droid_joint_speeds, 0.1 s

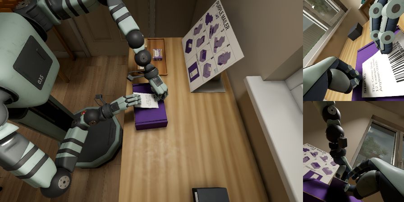R joints 30 36 89 122 -72 16 -148, 460 -39 903, 79 46 -41, 51 -12 85, 21, tips 12 22 104, 17 54 105, 3 57 105, -10 54 102. L joints 103 21 61 91 23 6 -68, 564 -20 866, 9 -11 -99, -65 75 -15, 0, tips 11 -38 101, 19 -39 104, 3 -40 104, -11 -42 102. Torso joints 686. Base. Camera 526 -364 1476, 0 48 -88, 100 -1 0

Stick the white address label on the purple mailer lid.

[-0.04, 0.56, -0.07, 0.42, -0.02, -0.13, 0.10, 0.70, 0.003, -0.015, 0.005, 0.000, 0.000, 0.000, 0.000, -0.016, -0.002, 0.000, 0.000, 0.000, -0.03, -0.01, -0.01, -0.03, -0.02, 0.00, -0.02, 1.00, 0.000, 0.000, 0.000, 0.000, 0.000, 0.000, 0.000, 0.000, 0.000, 0.000, 0.000, 0.000, 0.013, 0.000, 0.000, 0.00]
